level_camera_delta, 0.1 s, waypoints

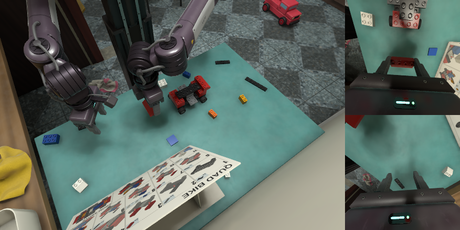R -249 548 274, 0 100 0, -10 0 -100, 60. L -83 557 343, 0 100 -1, 50 -1 -87, 63. Base. Camera 644, -2 88 47, 100 2 0

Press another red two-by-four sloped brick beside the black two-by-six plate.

R500500500500499500499 L500500500500500500490 B500500500
